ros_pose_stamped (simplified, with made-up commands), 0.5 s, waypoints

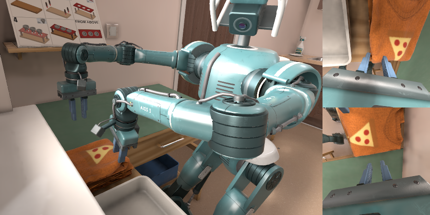R 554 -151 189, 3 1 -100, 95 31 3, 24. L 454 3 113, 8 -23 -97, 12 -96 24, 34. Base. Camera 585 549 516, -40 -83 -39, -91 41 7
right_pose: {position: {x: 0.5536, y: -0.1513, z: 0.1891}, orientation: {x: 0.587, y: 0.809, z: 0.013, w: 0.009}}
right_gripper: {position: 0.0241}
left_pose: {position: {x: 0.4540, y: 0.0035, z: 0.1129}, orientation: {x: 0.990, y: 0.066, z: 0.031, w: 0.119}}
left_gripper: {position: 0.0339}
base: {forward: 0.0000, left: 0.0000, turn_left: 0.000}

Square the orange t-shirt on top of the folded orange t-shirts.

right_pose: {position: {x: 0.5534, y: -0.1510, z: 0.1892}, orientation: {x: 0.587, y: 0.810, z: 0.013, w: 0.009}}
left_pose: {position: {x: 0.4501, y: 0.0010, z: 0.1040}, orientation: {x: 0.978, y: 0.152, z: 0.028, w: 0.142}}
base: {forward: 0.0001, left: 0.0000, turn_left: 0.000}
